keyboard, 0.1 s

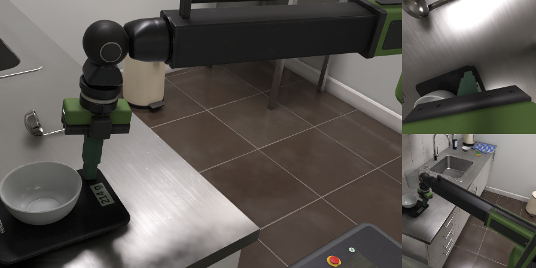R -150 591 724, -12 99 -5, 92 13 36, 0. Camera 622, 5 56 83, 100 -10 0

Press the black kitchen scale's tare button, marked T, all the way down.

> r3
